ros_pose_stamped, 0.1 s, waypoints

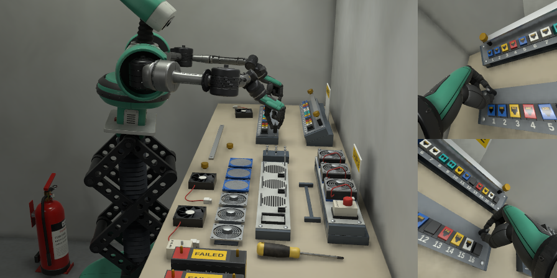R 545 -48 923, 4 0 -100, 98 -22 4, 3, tips 15 34 124, 16 58 125, 7 45 63, -10 43 55, -22 42 51. L 626 351 919, 6 -8 -100, -98 -18 -4, 3, tips 15 -33 124, 16 -57 125, 7 -45 64, -10 -43 56, -22 -41 51. Base. Camera 128 -1985 1509, 7 95 -31, 100 -8 -1
right_pose: {position: {x: 0.5450, y: -0.0479, z: 0.9230}, orientation: {x: 0.779, y: 0.626, z: 0.018, w: 0.012}}
right_gripper: {position: 0.0028}
right_thumb: {thumb_x: 0.0150, thumb_y: 0.0336, thumb_z: 0.1240}
right_index: {index_x: 0.0158, index_y: 0.0578, index_z: 0.1252}
right_middle: {middle_x: 0.0068, middle_y: 0.0449, middle_z: 0.0629}
right_ring: {ring_x: -0.0104, ring_y: 0.0432, ring_z: 0.0555}
right_little: {little_x: -0.0220, little_y: 0.0421, little_z: 0.0507}
left_pose: {position: {x: 0.6263, y: 0.3511, z: 0.9192}, orientation: {x: 0.767, y: -0.639, z: 0.048, w: 0.014}}
left_gripper: {position: 0.0028}
left_thumb: {thumb_x: 0.0154, thumb_y: -0.0335, thumb_z: 0.1239}
left_index: {index_x: 0.0163, index_y: -0.0573, index_z: 0.1252}
left_middle: {middle_x: 0.0068, middle_y: -0.0452, middle_z: 0.0635}
left_ring: {ring_x: -0.0101, ring_y: -0.0430, ring_z: 0.0560}
left_little: {little_x: -0.0218, little_y: -0.0413, little_z: 0.0512}
base: {forward: 0.0000, left: 0.0000, turn_left: 0.000}

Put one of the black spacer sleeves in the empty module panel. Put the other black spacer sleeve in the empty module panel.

right_pose: {position: {x: 0.5443, y: -0.0478, z: 0.9186}, orientation: {x: 0.777, y: 0.629, z: 0.016, w: 0.009}}
right_gripper: {position: 0.0000}
right_thumb: {thumb_x: 0.0173, thumb_y: 0.0499, thumb_z: 0.1178}
right_index: {index_x: 0.0188, index_y: 0.0425, index_z: 0.1189}
right_middle: {middle_x: 0.0066, middle_y: 0.0438, middle_z: 0.0641}
right_ring: {ring_x: -0.0102, ring_y: 0.0426, ring_z: 0.0556}
right_little: {little_x: -0.0214, little_y: 0.0414, little_z: 0.0508}
left_pose: {position: {x: 0.6261, y: 0.3507, z: 0.9147}, orientation: {x: 0.768, y: -0.639, z: 0.048, w: 0.013}}
left_gripper: {position: 0.0000}
left_thumb: {thumb_x: 0.0163, thumb_y: -0.0405, thumb_z: 0.1219}
left_index: {index_x: 0.0174, index_y: -0.0506, index_z: 0.1227}
left_middle: {middle_x: 0.0068, middle_y: -0.0452, middle_z: 0.0637}
left_ring: {ring_x: -0.0104, ring_y: -0.0430, ring_z: 0.0561}
left_little: {little_x: -0.0210, little_y: -0.0400, little_z: 0.0525}
base: {forward: -0.0005, left: 0.0000, turn_left: 0.000}
